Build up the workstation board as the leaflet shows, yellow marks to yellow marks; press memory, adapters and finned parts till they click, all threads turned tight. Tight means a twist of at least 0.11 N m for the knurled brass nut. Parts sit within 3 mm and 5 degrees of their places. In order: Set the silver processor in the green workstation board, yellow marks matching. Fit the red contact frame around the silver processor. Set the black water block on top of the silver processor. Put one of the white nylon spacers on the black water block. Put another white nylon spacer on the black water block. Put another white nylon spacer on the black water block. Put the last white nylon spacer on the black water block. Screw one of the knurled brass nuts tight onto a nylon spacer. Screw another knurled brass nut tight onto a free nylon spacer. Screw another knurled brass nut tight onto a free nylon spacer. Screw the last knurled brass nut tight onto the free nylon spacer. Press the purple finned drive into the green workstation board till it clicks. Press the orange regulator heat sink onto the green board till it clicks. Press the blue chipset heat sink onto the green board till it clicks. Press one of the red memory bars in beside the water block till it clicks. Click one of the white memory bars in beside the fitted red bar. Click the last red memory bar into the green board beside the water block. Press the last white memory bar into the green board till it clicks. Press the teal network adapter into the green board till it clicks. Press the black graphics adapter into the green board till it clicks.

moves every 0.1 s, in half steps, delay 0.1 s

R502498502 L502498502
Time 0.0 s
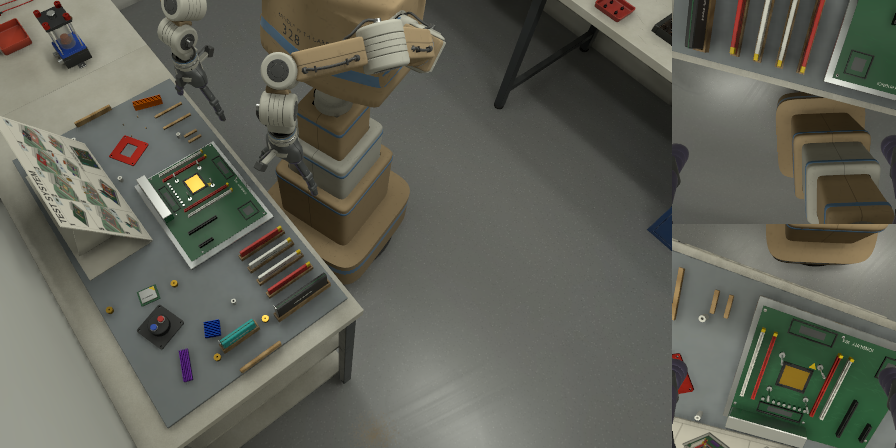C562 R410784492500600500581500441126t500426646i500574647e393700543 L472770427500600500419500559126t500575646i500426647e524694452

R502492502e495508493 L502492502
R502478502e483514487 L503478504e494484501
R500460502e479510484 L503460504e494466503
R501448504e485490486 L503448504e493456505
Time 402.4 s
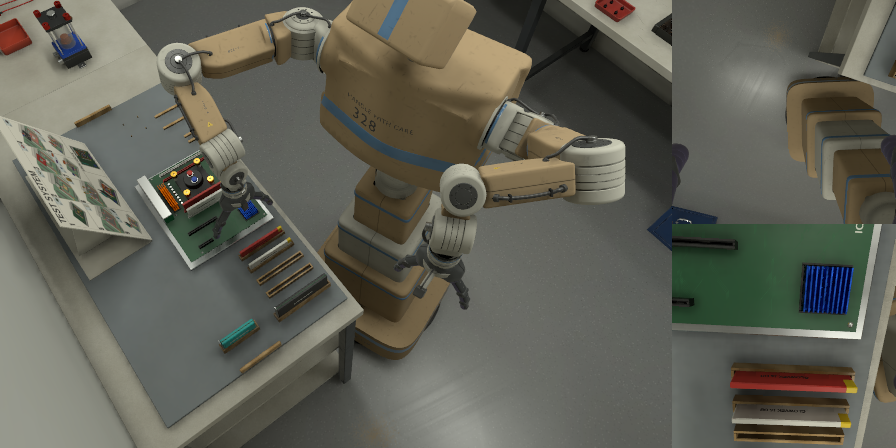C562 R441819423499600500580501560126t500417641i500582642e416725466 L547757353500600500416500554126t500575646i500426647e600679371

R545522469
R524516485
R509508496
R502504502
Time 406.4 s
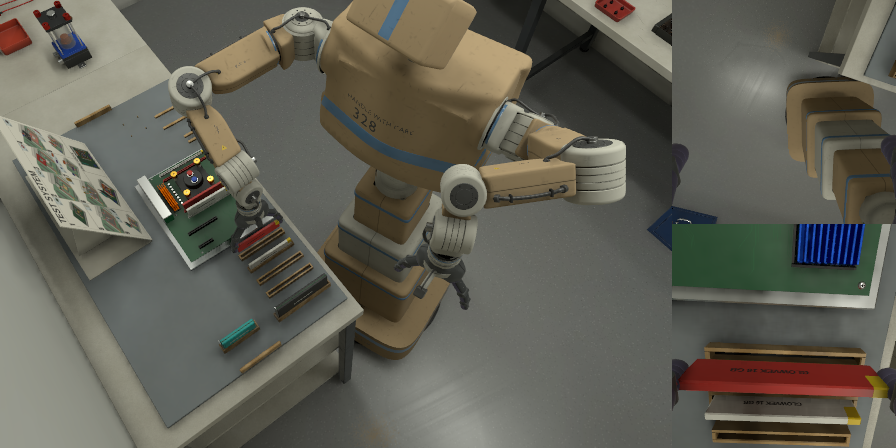C562 R446827419500600500580500560126t500427646i500571646e421731457 L547757353500600500416500554126t500575646i500426647e600679371

R445446555
R435454565
R428460572
R428470572
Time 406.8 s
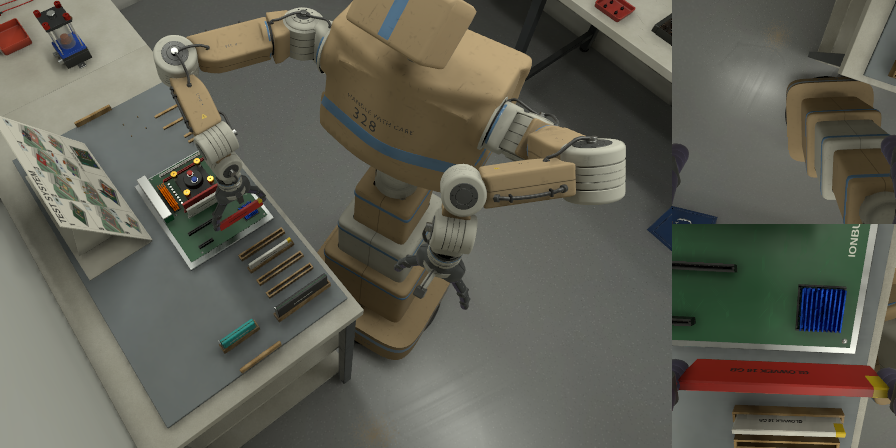C562 R434817431500600500580500560126t500427646i500571646e414724472 L547757353500600500416500554126t500575646i500426647e600679371

R426482573e478488592
R425490575500500500500e486494590
R423494578
R423496579
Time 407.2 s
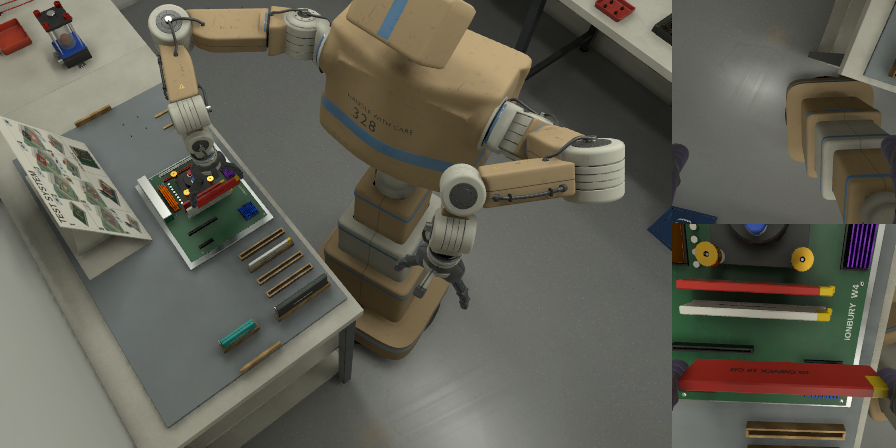C562 R418814447501600499580500560126t500427646i500571646e409722492 L547757353500600500416500554126t500575646i500426647e600679371

R423498578
R425496575
R425496575
R428504572
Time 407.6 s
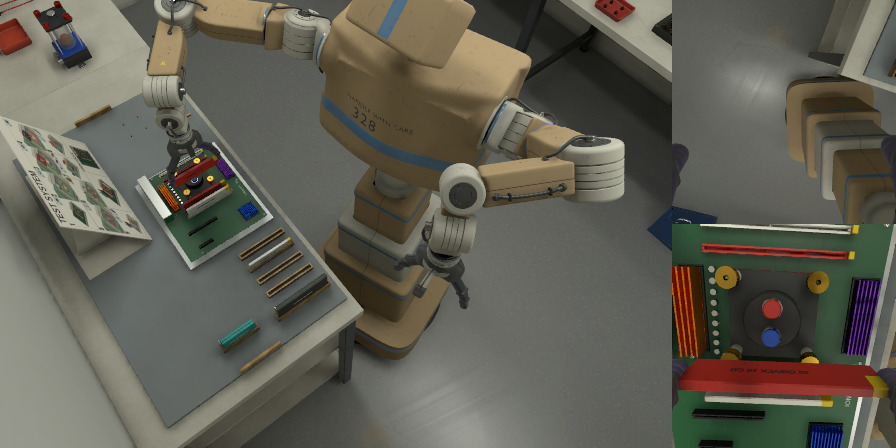C562 R402814463501600499580500560126t500427646i500571646e410724510 L547757353500600500416500554126t500575646i500426647e600679371

R438516562
R454530547500500502500
R471542532
R485540517
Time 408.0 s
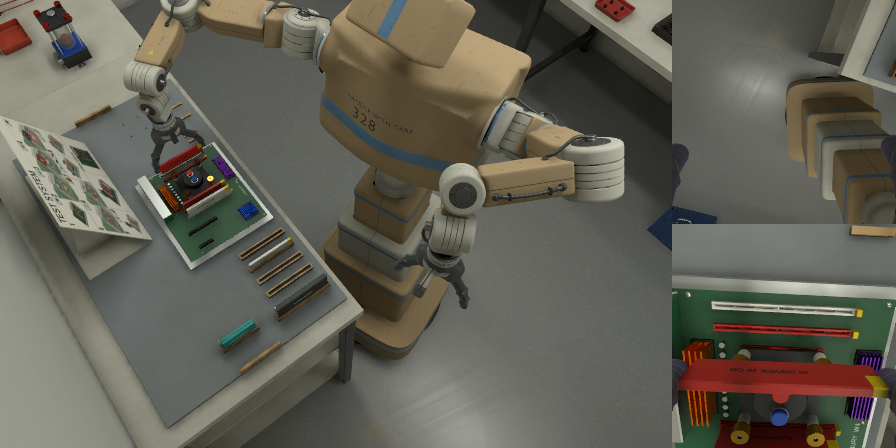C562 R390819475501600499580499560126t500427646i500571646e411728519 L547757354500600500416500554126t500575646i500426647e600679371

R497528505
R502516502
hold
hold
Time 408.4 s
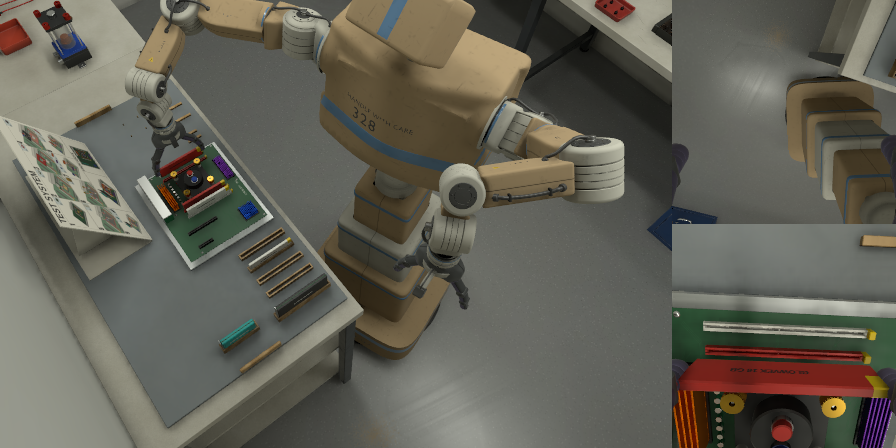C562 R388825477501600500580500560126t500427646i500571646e411730518 L547757353500600500416500554126t500575646i500426647e600679371

hold
hold
R504496499
R506496497
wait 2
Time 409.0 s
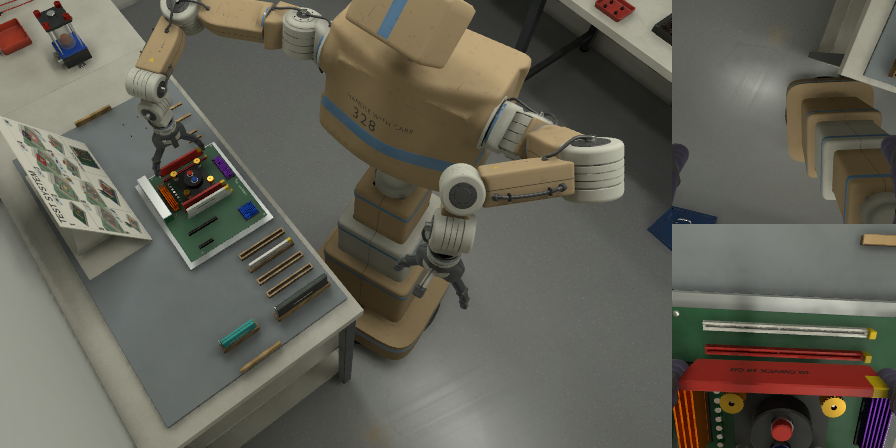C562 R389825476501600499580500560126t500427646i500571646e411730518 L547757353500600500416500554126t500575646i500426647e600679371

hold
hold
R502500502
R502502502500502502500
R502504502
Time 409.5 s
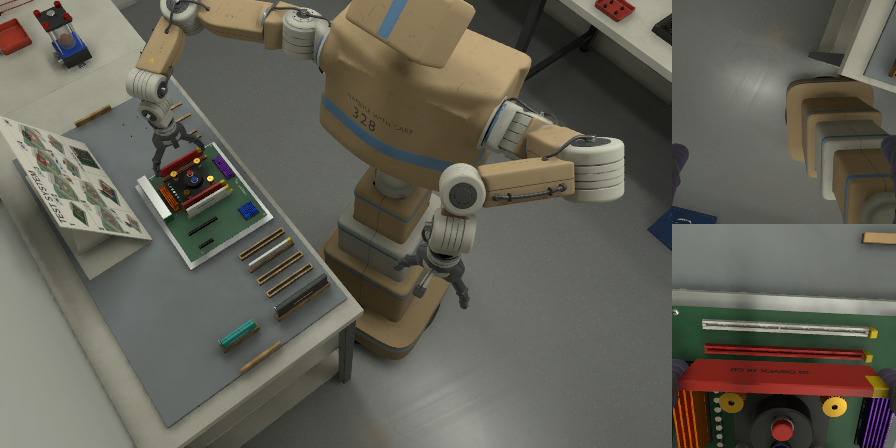C562 R389826476501600500580500560126t500427646i500571646e411730518 L547757353500600500416500554126t500575646i500426647e600679371

R504506501
R504506501
R502506502
R502506500
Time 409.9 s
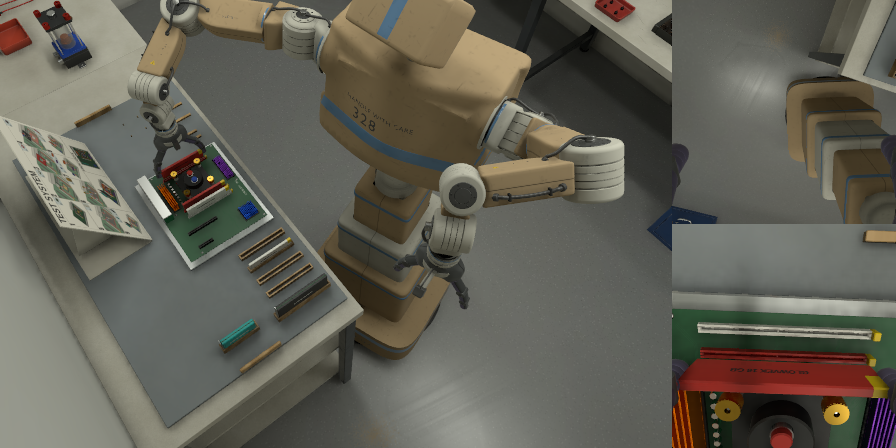C562 R389828476500600500580500560126t500427646i500571646e411730518 L547757353500600500416500554126t500575646i500426647e600679371

R502506500
R502506502
R502506502
R504506501
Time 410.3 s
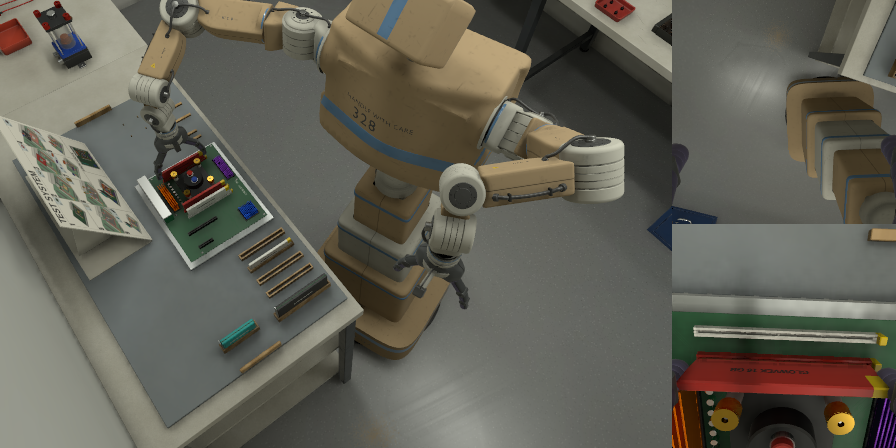C562 R389830476500600500580500560126t500427646i500571646e411731517 L547757353500600500416500554126t500575646i500426647e600679371

R504504499
hold
R502496502
hold
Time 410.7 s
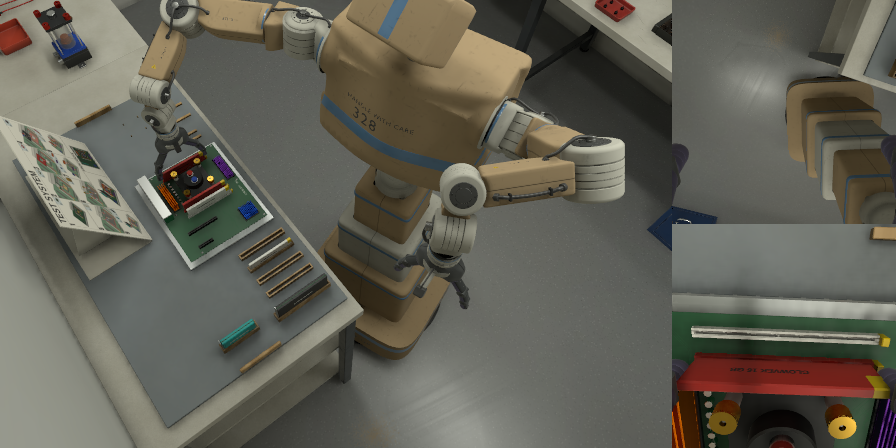C562 R389830476500600500580500560126t500428646i500571646e411731516 L547757353500600500416500554126t500575646i500426647e600679371

hold
hold
hold
hold
R502500500
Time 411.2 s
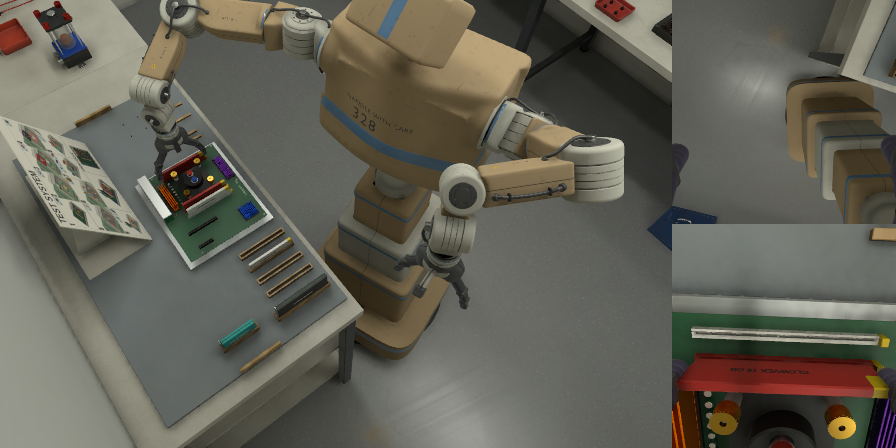C562 R389830476500600500580500560126t500428646i500571646e411731517 L547757353500600500416500554126t500575646i500426647e600679371

R502504500t500552503i500420487
R504506499
R504510501
hold
R502508502i500418486
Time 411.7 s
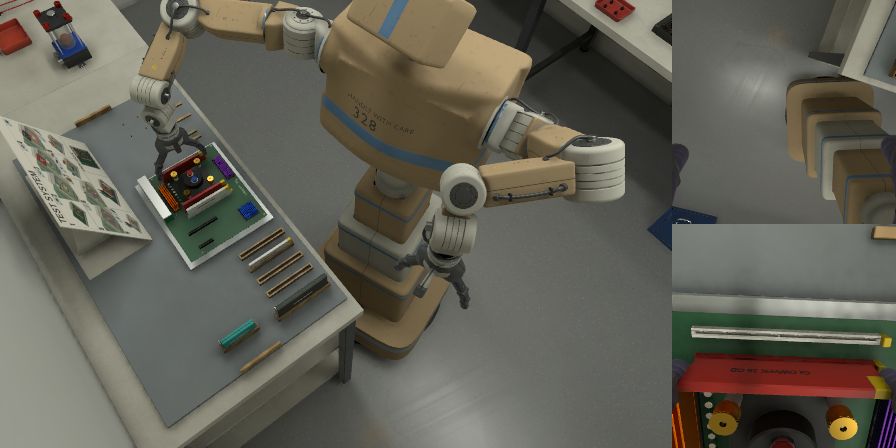C562 R389831476500600500580501560126t500429646i500572645e411731516 L547757353500600500416500554126t500575646i500426647e600679371

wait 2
R503512504
R505516505
R505518505
R503522507
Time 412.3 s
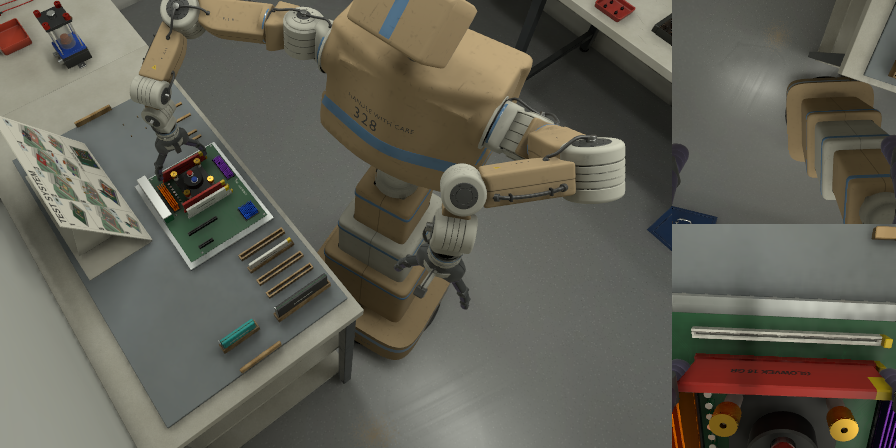C562 R389831476500600499580501560126t500428646i500572645e411731516 L547757353500600500416500554126t500575646i500426647e599679371

hold
hold
hold
R503512504
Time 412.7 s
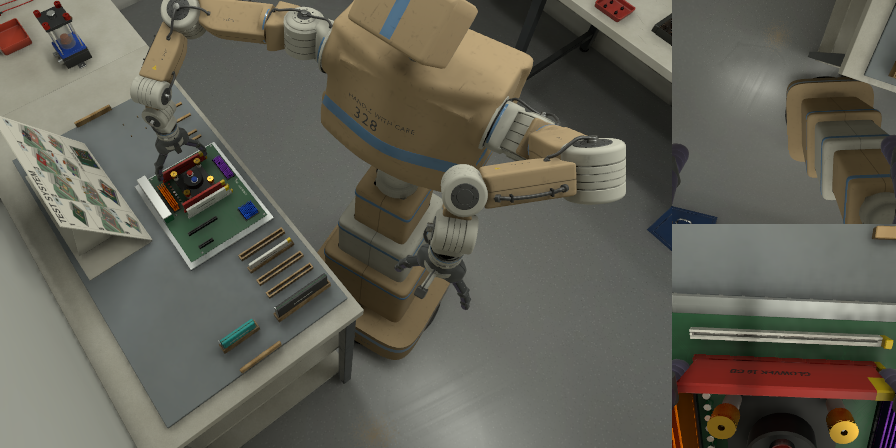C562 R389831476500600499580501560126t500428646i500571645e411732516 L548757353500600500416500554126t500575646i500426647e599679371

R503506504
R504500501
R504494499
R504492499
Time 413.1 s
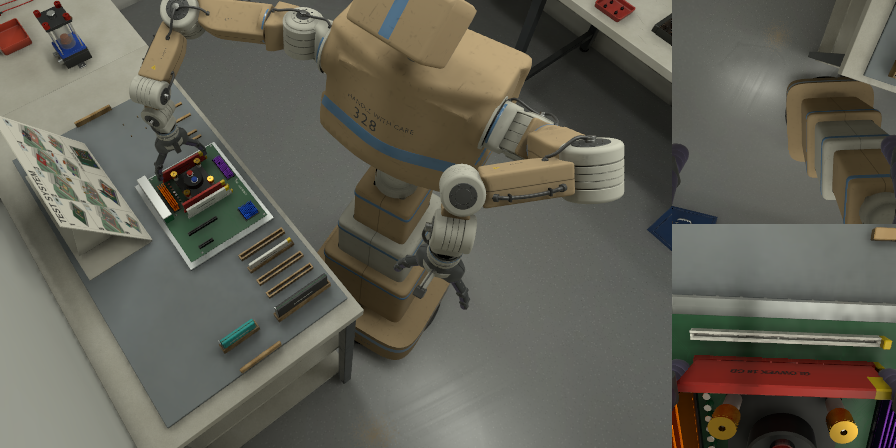C562 R389831476500600500580500560126t500428646i500571645e411731516 L547757353500600500416500554126t500575646i500426647e599679371

hold
R504494499
hold
Rt500539505i500436497
Rt500513504i500478505
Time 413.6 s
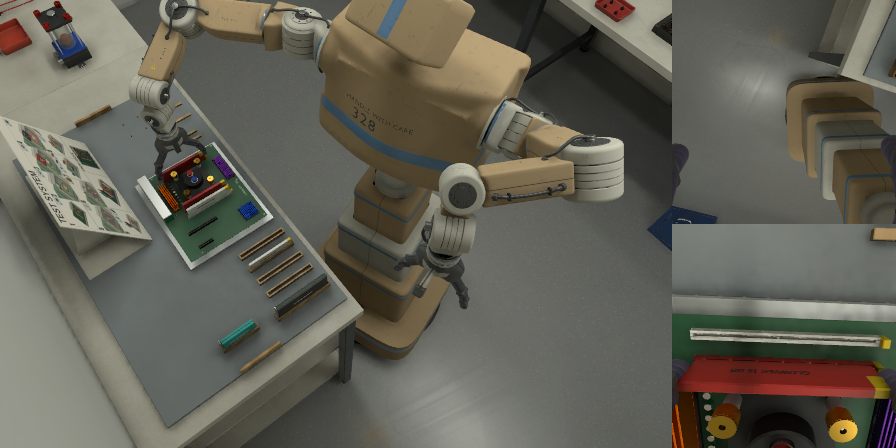C562 R389831476500600500580500560126t500428646i500572645e411731516 L547757353500600500416500554126t500575646i500426647e600679371

Rt500499500i500501500
Rt500497500i500503500
Rt500496499i500504500
Rt500492496i500509497
Rt500492496
Rt500496498i500504499
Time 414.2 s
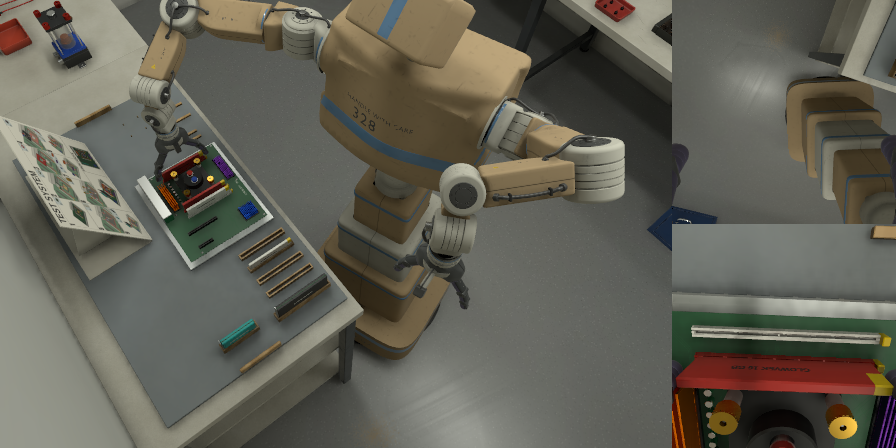C562 R389830476500600500580500560126t500422644i500578644e411731516 L547757353500600500416500554126t500575646i500426647e600679371

Rt500501500i500499500
Ri500498501
Rt500502501
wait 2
R502488502
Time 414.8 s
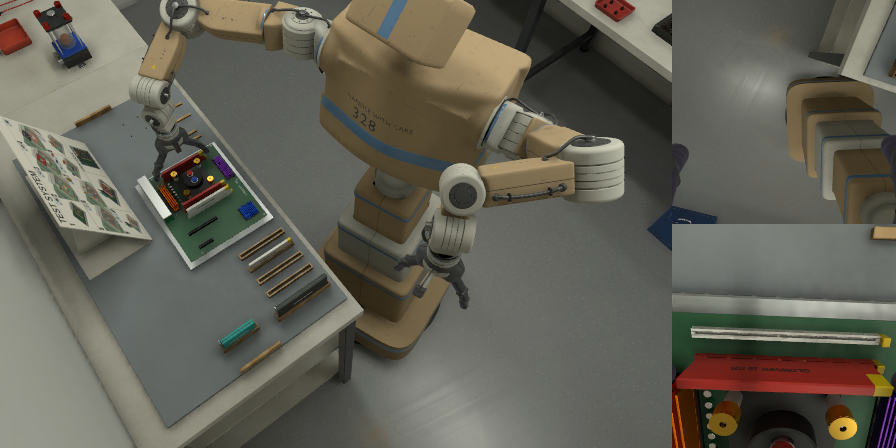C562 R389831476500600500580500560126t500420643i500580643e411731516 L547757353500600500416500554126t500575646i500426647e600679371

R502478502
R504462499
R509450494t500498499i500502499
R523448481
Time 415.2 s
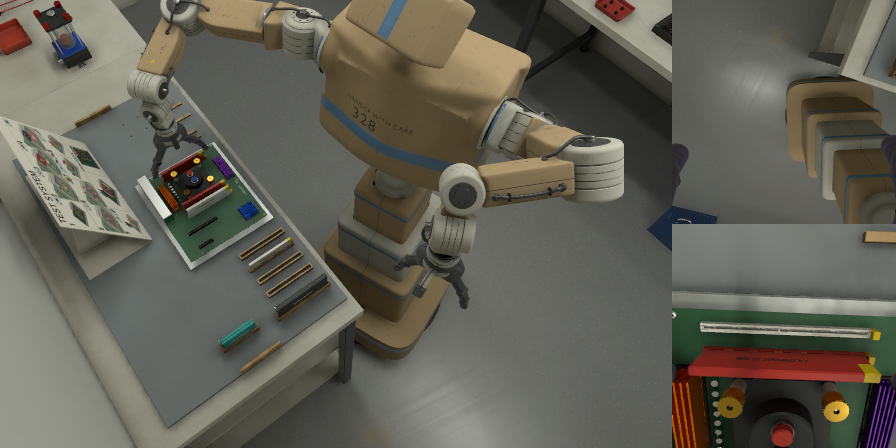C562 R389825476500600499580501560126t500420643i500580643e411730518 L547757354500600500416500554126t500575646i500426647e600679371

R536456467
R555468447
R571484434
R579492424e489484431
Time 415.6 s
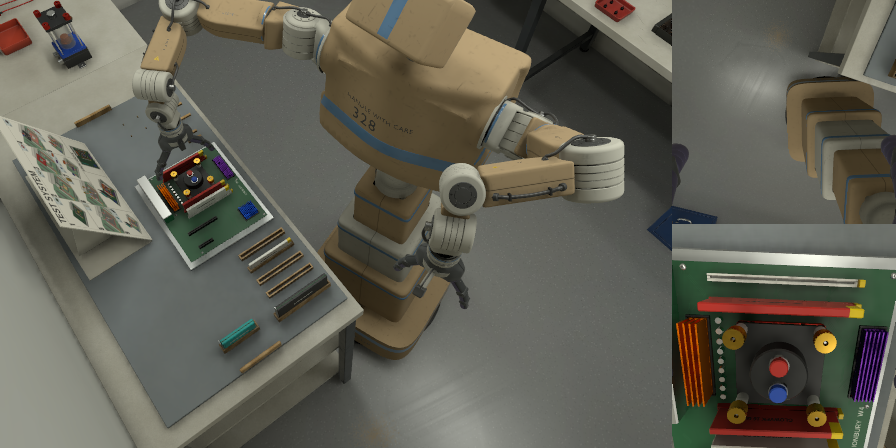C562 R397818467499600499580501559126t500418642i500582642e411728516 L547757354500600500416500554126t500575646i500426647e600679371

R581496422
R583496421
R585498421
R583496421
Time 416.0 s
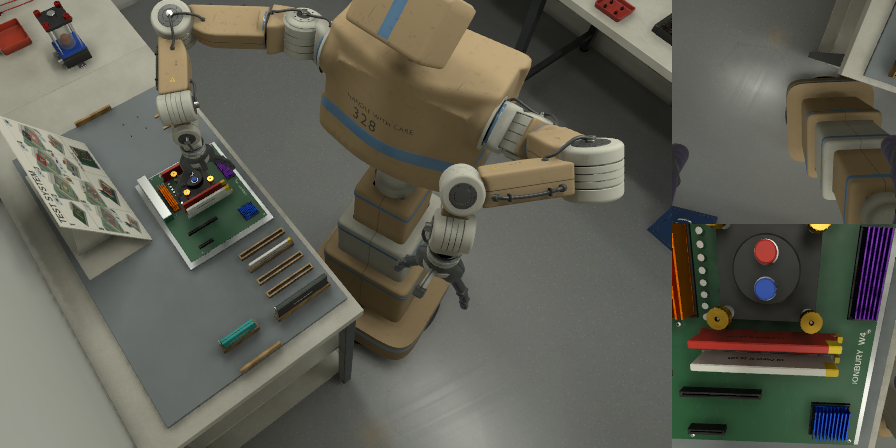C562 R414817451499600500580501560126t500418642i500582642e409725501 L547757353500600500416500554126t500575646i500426647e600679371

R581496422
R581498422
R583500421e530500397
R583502421e538502397
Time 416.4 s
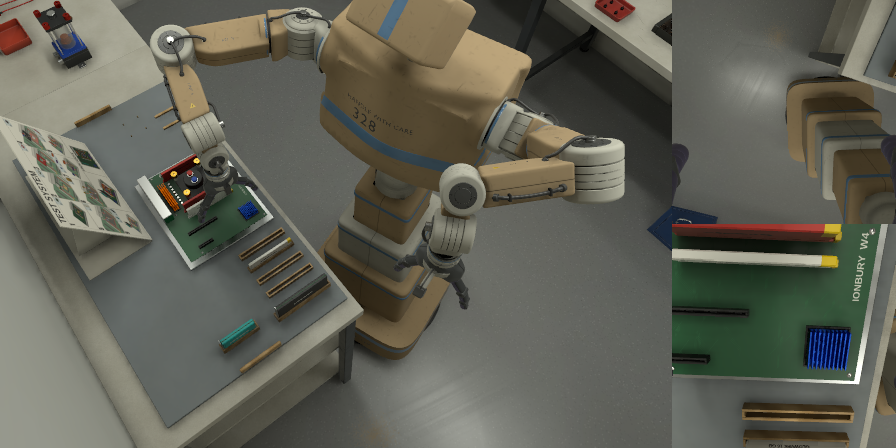C562 R430818434499600500580501559126t500418642i500582642e411726481 L547757353500600500416500554126t500575646i500426647e600679371

R581504422e543506402
R579508424e550512407
R576512429e553514413
R562516442e550516430
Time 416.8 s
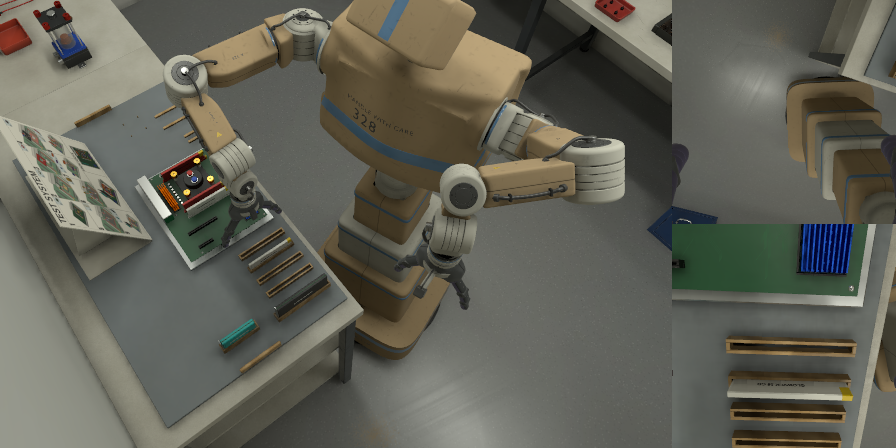C562 R447820417500600500580500559126t500418642i500582642e420727460 L547757353500600500416500554126t500575646i500426647e600679371

R548518454
R528516474
R512512490
R504506499
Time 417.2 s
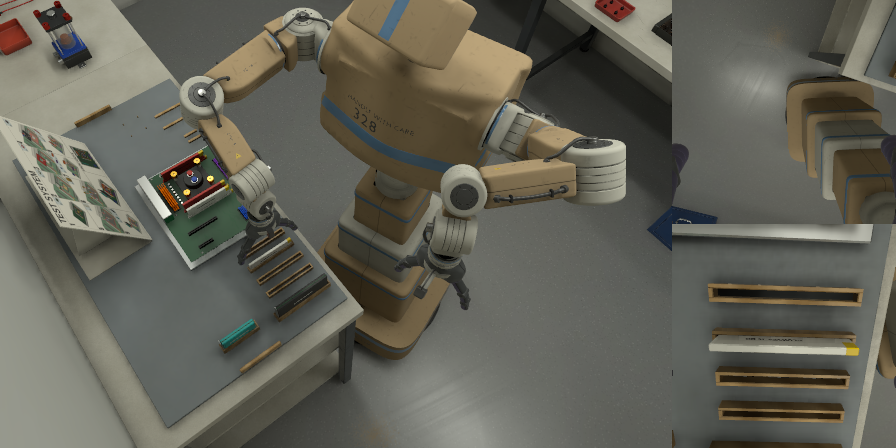C562 R455823408500600500580500559126t500418642i500582642e429730448 L547757353500600500416500554126t500575646i500426647e600679371

hold
R500496502500498500500
hold
hold
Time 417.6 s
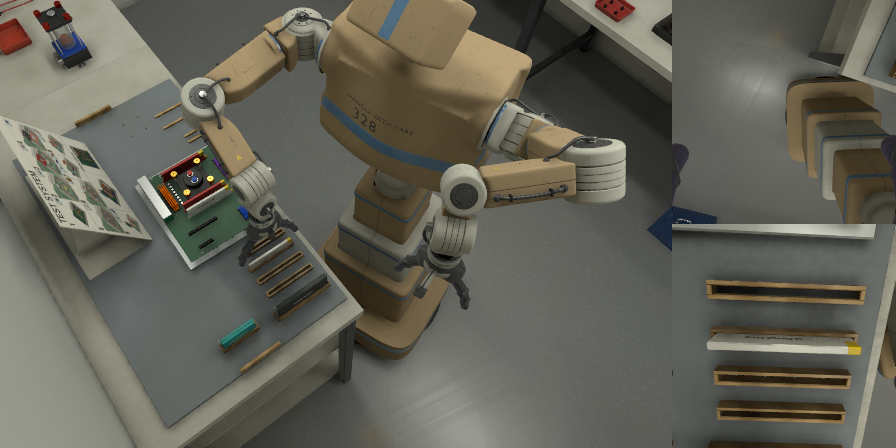C562 R456824408500600500580500560126t500418642i500582642e429730447 L547757353500600500416500554126t500575646i500426647e600679371

hold
hold
R499498504
R499500506
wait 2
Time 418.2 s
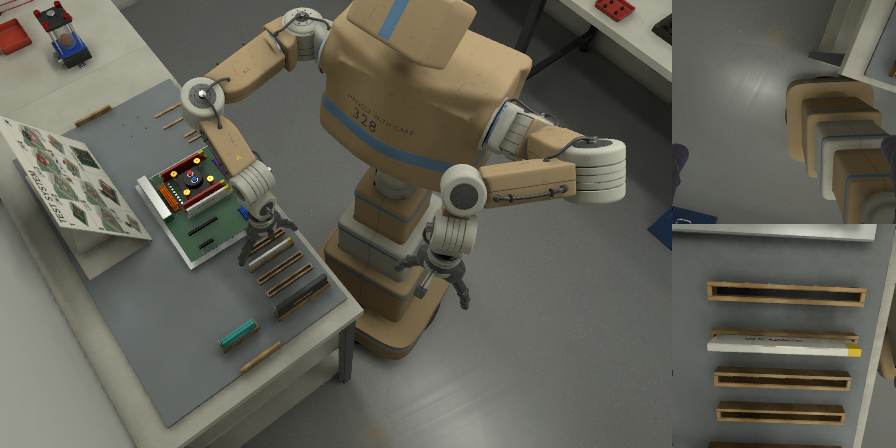C562 R455824408500600500580500560126t500418642i500582642e429730448 L547757353500600500416500554126t500575646i500426647e600679371

hold
R498506502
R499518504
R499530506
R499538506500500498500
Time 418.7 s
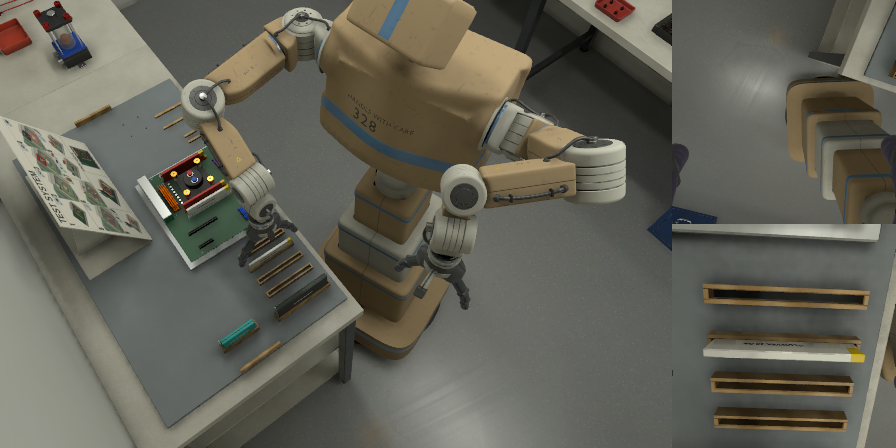C562 R455827408500600500580500560126t500418642i500582642e429732448 L547757353500600500416500554126t500575646i500426647e600679371

R499540504
R498534502
R500526502
R502516502
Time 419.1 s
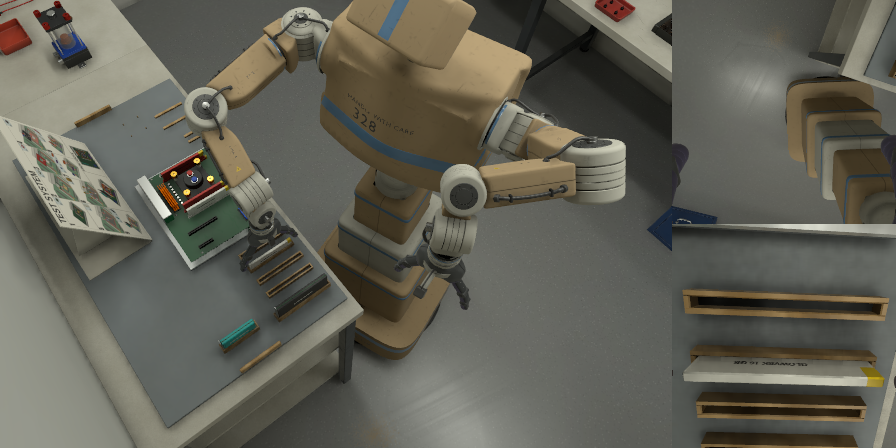C562 R455835409501600500580499560126t500418642i500582642e430737448 L547757353500600500416500554126t500575646i500426647e600679371

R500506502
R500500502
hold
hold
Rt500508504i500492504
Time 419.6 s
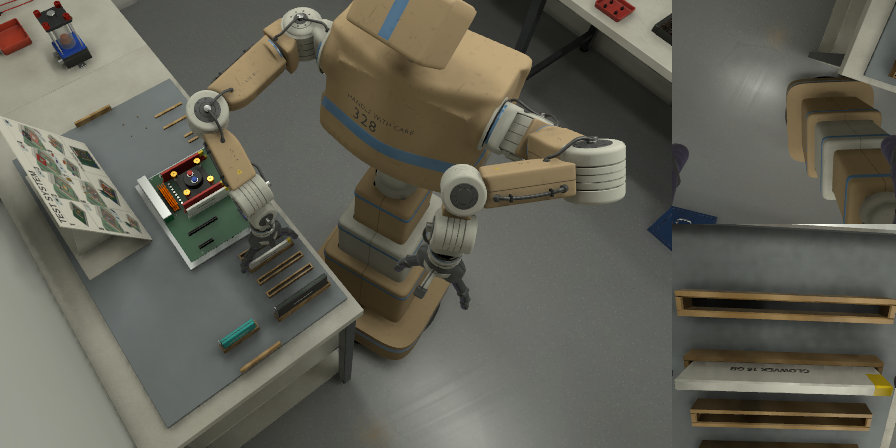C562 R455837409501600500580500560126t500418642i500582642e430739447 L547757353500600500416500554126t500575646i500426647e600679371

Rt500514504i500486504
hold
Ri500491502
Rt500510504i500471507
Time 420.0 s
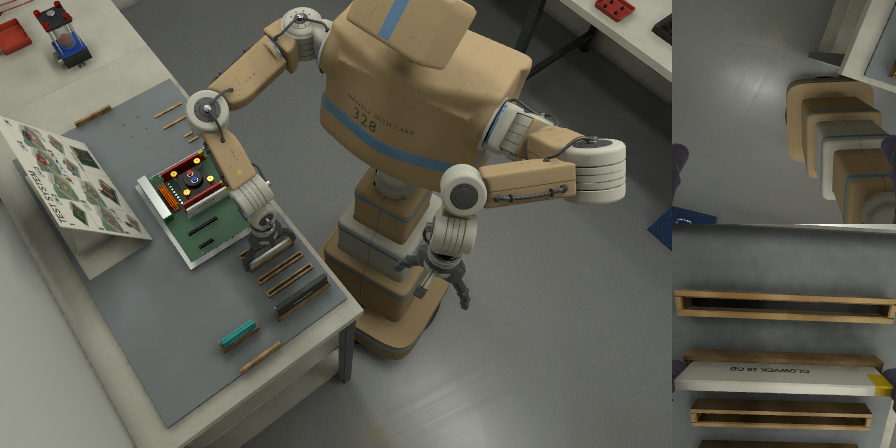C562 R455837409501600500580500560126t500427645i500574645e430739447 L547757353500600500416500554126t500575646i500426647e600679371

Rt500529507i500442504
R500496502t500547505i500421493
R500488502t500549505i500424493
R498480502t500555504i500422487
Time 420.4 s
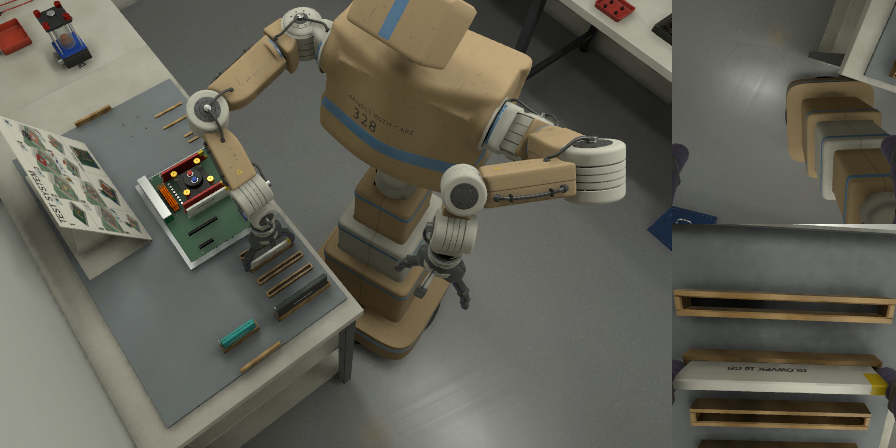C562 R455837409501600500580499560126t500426645i500570646e430739447 L547757353500600500416500554126t500575646i500426647e600679371

R499464504t500553504
R496448509
R484436521
R468436536
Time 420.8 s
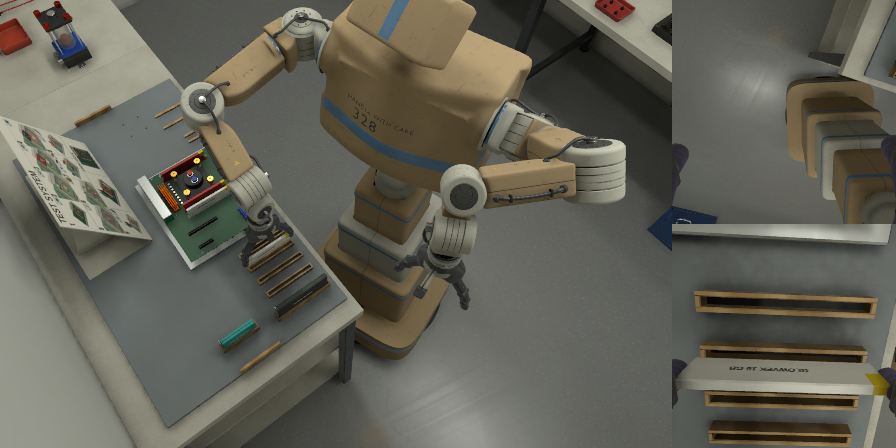C562 R454829410501600500580500560126t500427646i500571646e428735449 L547757353500600500416500554126t500575646i500426647e600679371

R451438554e456456557
R437442567e454446570
R432450572e457446577
R430456574e459460587
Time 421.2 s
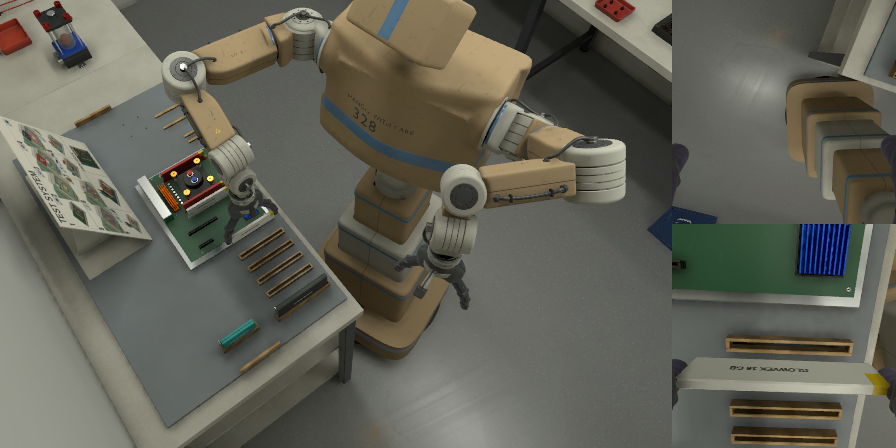C562 R443817421501600499580500560126t500427646i500571646e419725461 L547757353500600500416500554126t500575646i500426647e600679371

R427464579e463476594
R425474579e469490595
R425486579e475496596
R424492581500502502500
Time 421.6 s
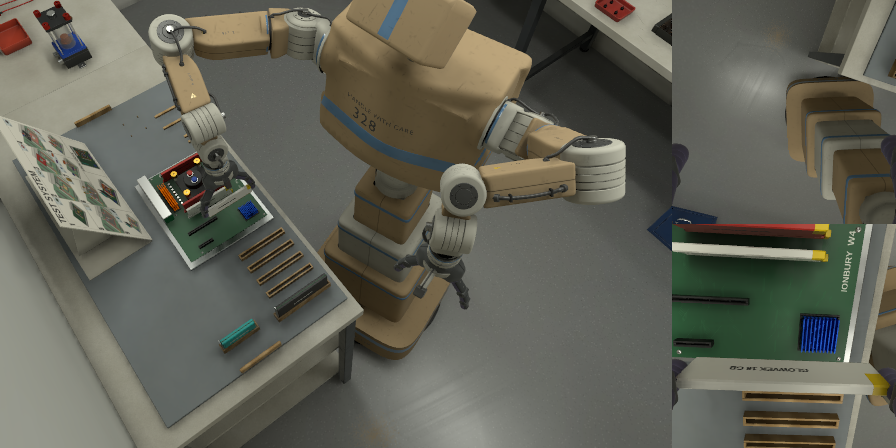C562 R427810437501600499580500560126t500427646i500571646e411719481 L547757353500600500416500554126t500575646i500426647e600679371

R424496581
R424498581
R424498581
R422498584500500500500
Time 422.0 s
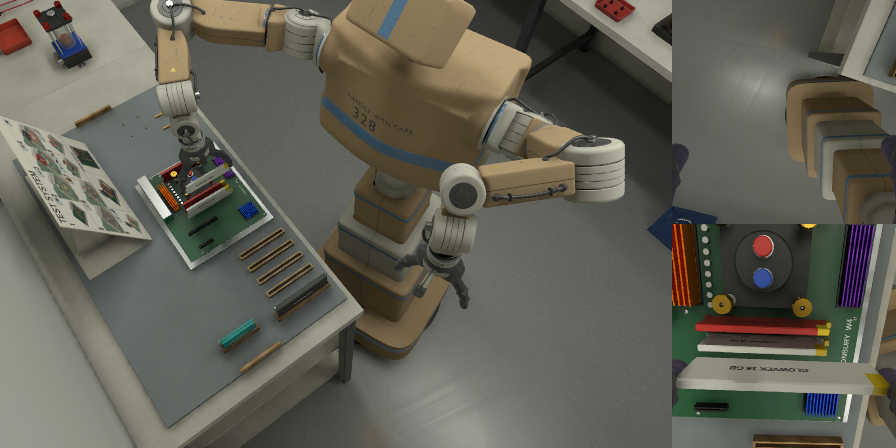C562 R411810455501600499580500559126t500427646i500571646e409721502 L547757353500600500416500554126t500575646i500426647e600679371

R425498579
R429504576
R434522569
R440540562
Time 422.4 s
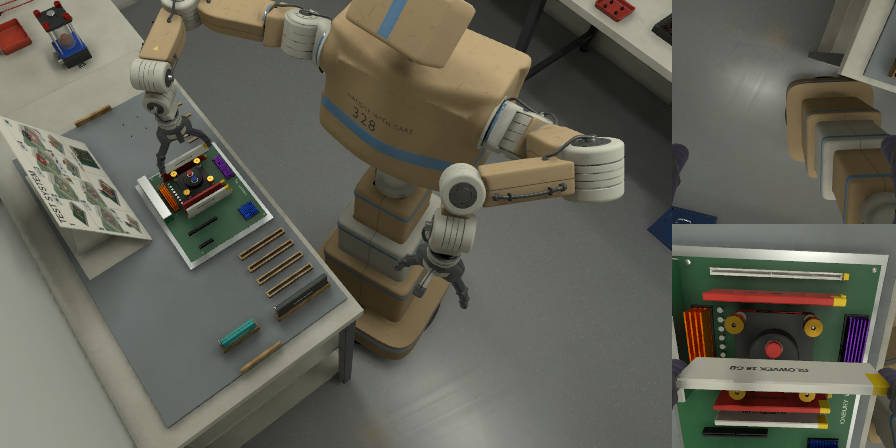C562 R395811471502600499580499559126t500427646i500571646e411725518 L547757354500600500416500554126t500575646i500426647e600679371

R456550547
R470554534
R485540519
R494524509
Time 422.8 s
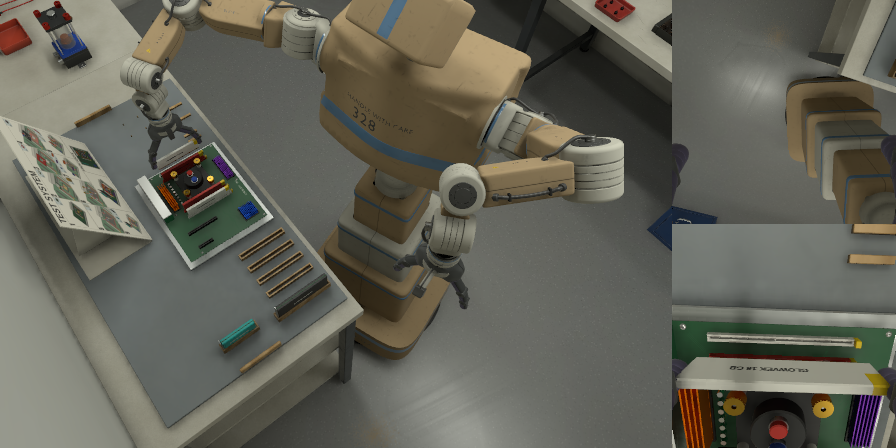C562 R386823481502600499580499560126t500427646i500571646e412729521 L547757353500600500416500554126t500575646i500426647e600679371

R500508502498500502500
hold
hold
R502496502
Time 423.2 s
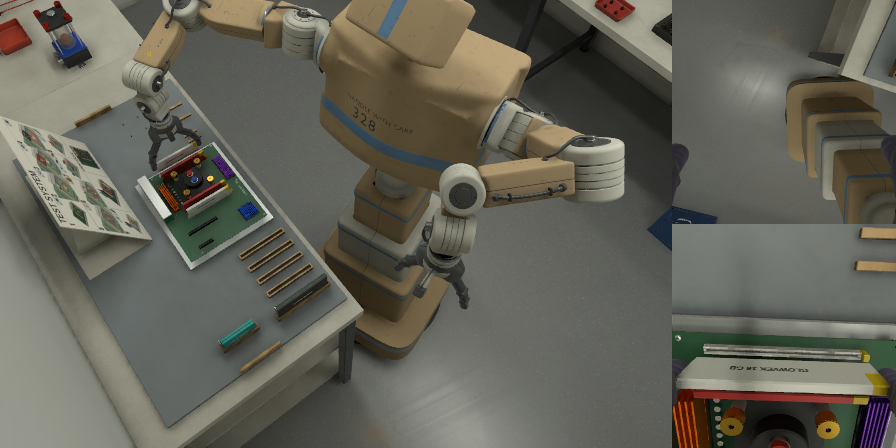C562 R386825481501600499580500560126t500427646i500571646e412730521 L547757353500600500416500554126t500575646i500426647e600679371

hold
R504498499
R504502497
R504504497
R502506500
R502506502
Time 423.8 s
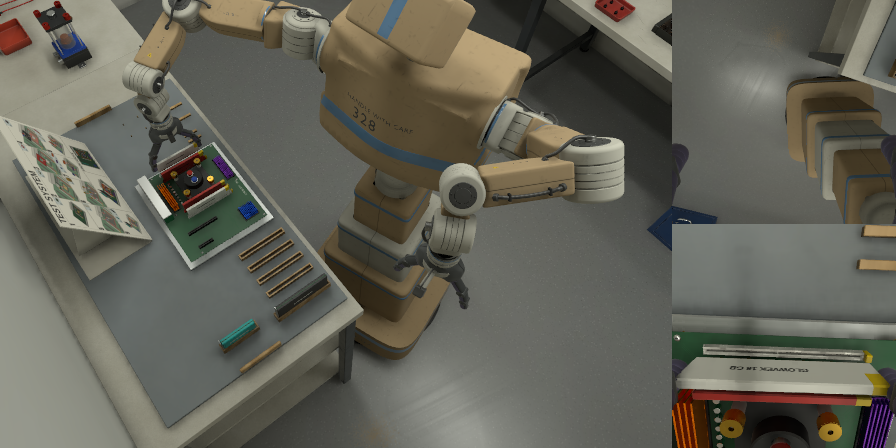C562 R386826481501600499580500560126t500427646i500571646e412730521 L547757353500600500416500554126t500575646i500426647e600679371

R502506502
R504506501
R504506499
R502506500
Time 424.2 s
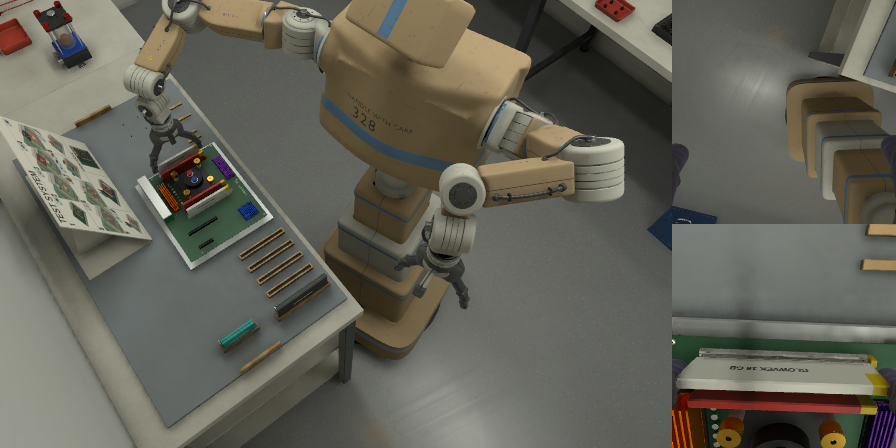C562 R385828481501600499580500560126t500427646i500571646e412731520 L547757353500600500416500554126t500575646i500426647e600679371

R502506502
R502506502
R502506502
hold
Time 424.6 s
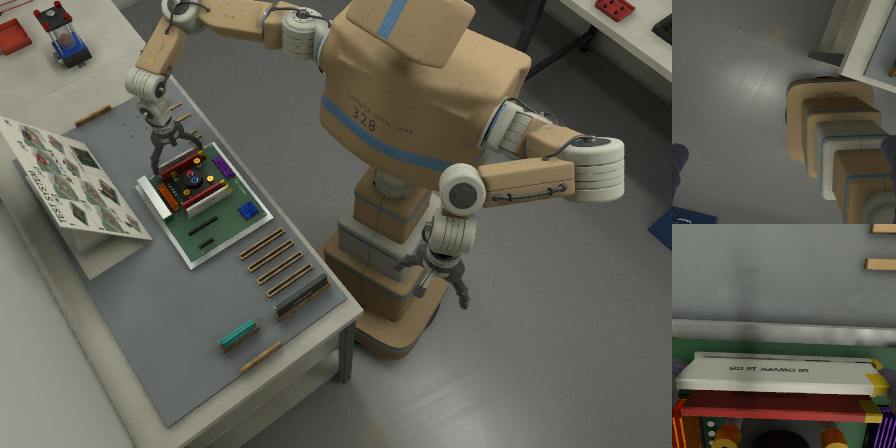C562 R385830481501600499580500560126t500427646i500571646e411731519 L547757353500600500416500554126t500575646i500426647e600679371

R502496502
hold
hold
hold
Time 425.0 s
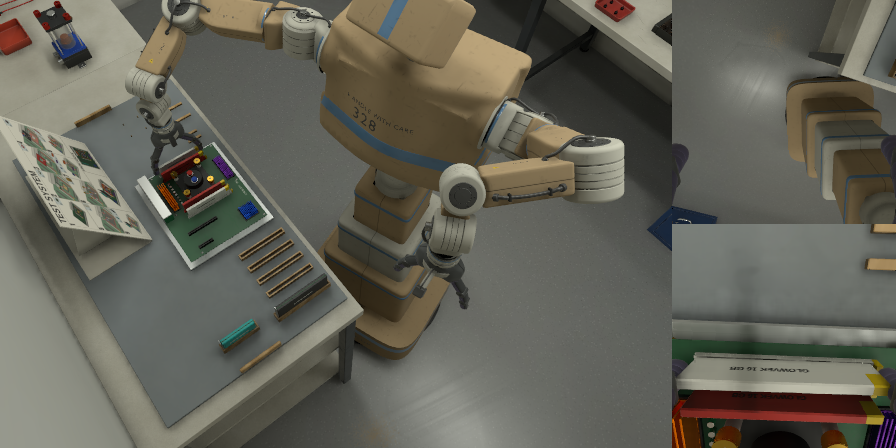C562 R385830481501600499580500560126t500428646i500571646e411731519 L547757353500600500416500554126t500575646i500426647e600679371

hold
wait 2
R504500501t500554503i500420487
R504504501
R502506502
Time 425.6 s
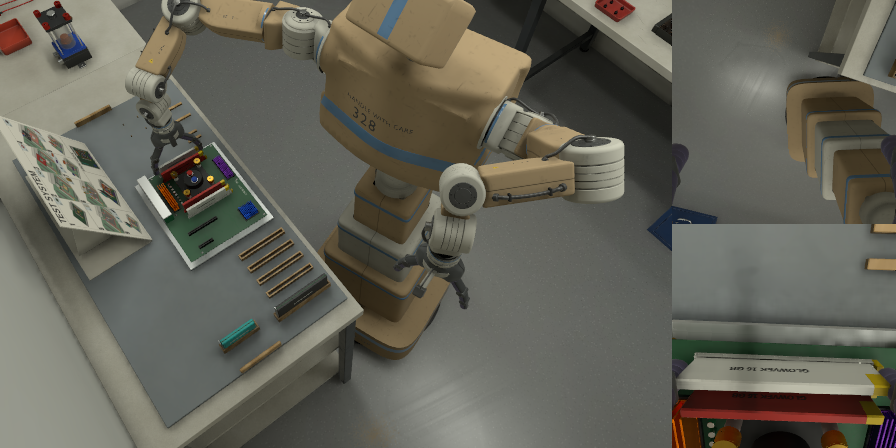C562 R385830481501600499580500560126t500427646i500571646e411731519 L547757353500600500416500554126t500575646i500426647e600679371

R502510502
hold
hold
Rt500553503i500418486
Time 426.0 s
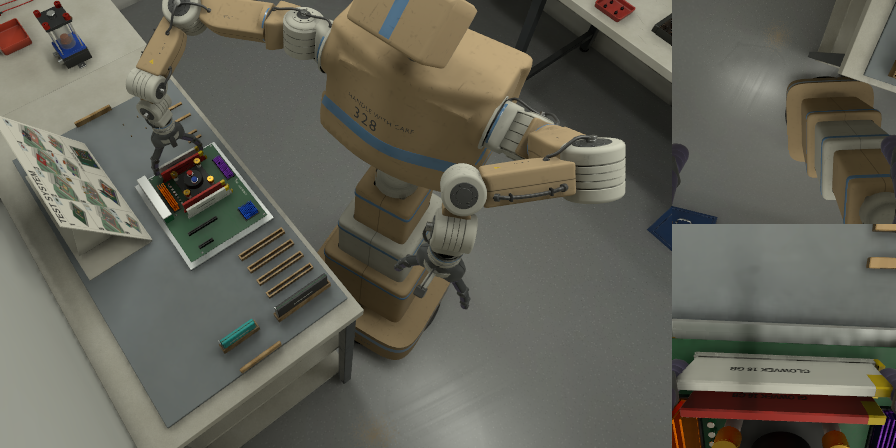C562 R386831481500600498580501560126t500428646i500571645e411731519 L547757353500600500416500554126t500575646i500426647e600679371

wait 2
R503512504
R501516506
R501520506
R501522506
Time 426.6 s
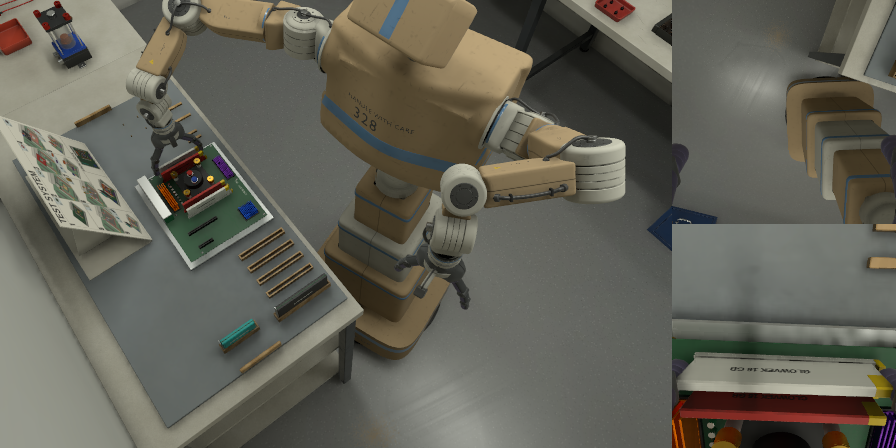C562 R385831481500600498580501560126t500428646i500571645e411731519 L547757353500600500416500554126t500575646i500426647e599679371

R501520506502500500500
hold
hold
hold
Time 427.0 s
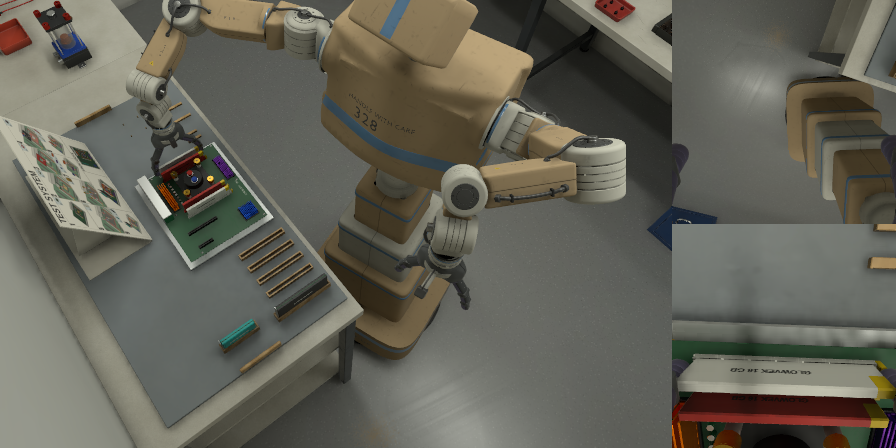C562 R385831481501600499580500559126t500429646i500572645e411731518 L548757353500600500416500554126t500575646i500426647e599679371

R503512506
R503504506
R503498504
R503494504
R503492504
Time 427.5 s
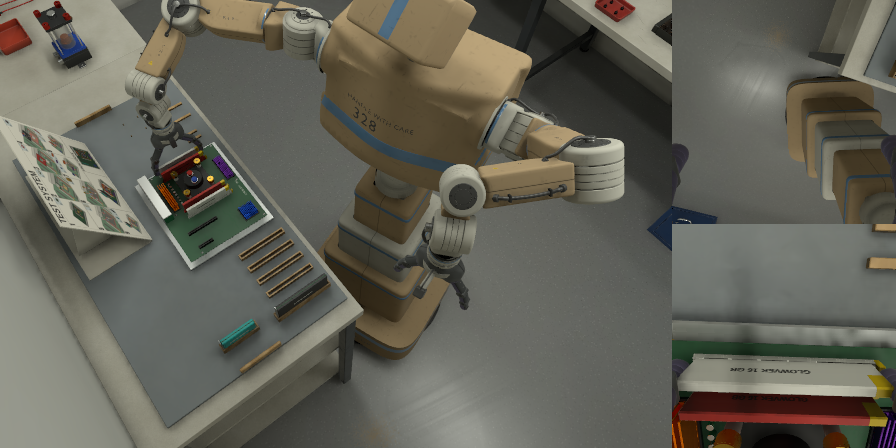C562 R385831481501600499580499559126t500428646i500572645e411731518 L547757353500600500416500554126t500575646i500426647e600679371

hold
hold
R504496501500500500500
hold
hold
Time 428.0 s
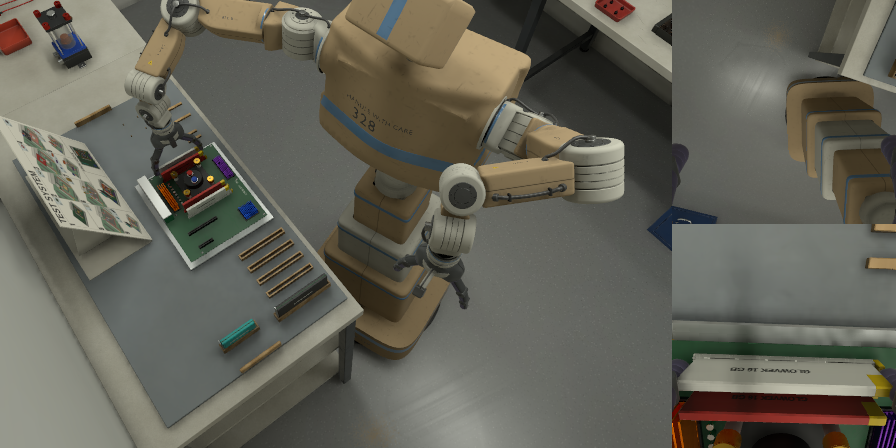C562 R385831481501600500580499559126t500428646i500571645e411731518 L547757353500600500416500554126t500575646i500426647e600679371

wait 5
Rt500550504i500422489
Rt500524505i500460504
Rt500499500i500500501
Rt500498500i500502500
R502496500t500496500i500504500
R502496500t500492497i500509497
Rt500493496i500508497
